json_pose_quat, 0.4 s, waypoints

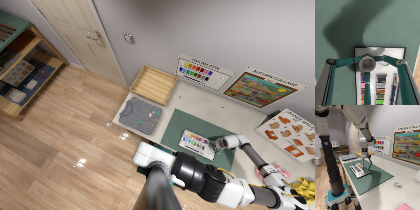R 298 -377 842, 0 0 -100, -86 51 0, 30, tips 0 -22 199, 19 11 199, -18 10 198. Base. Camera 24 11 2039, 33 15 -93, 40 -92 -1
{"arm": {"position": [0.298, -0.377, 0.842], "rotation": [0.001, 0.497, -0.868, 0.001], "gripper": 0.030, "thumb": [0.000, -0.022, 0.199], "index": [0.019, 0.011, 0.199], "middle": [-0.018, 0.010, 0.198]}, "base": [0.000, 0.000, 0.000]}

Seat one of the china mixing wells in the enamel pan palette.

{"arm": {"position": [0.297, -0.379, 0.833], "rotation": [0.020, 0.493, -0.870, 0.015], "gripper": 0.015, "thumb": [0.000, -0.020, 0.198], "index": [0.014, 0.008, 0.198], "middle": [-0.014, 0.009, 0.197]}}
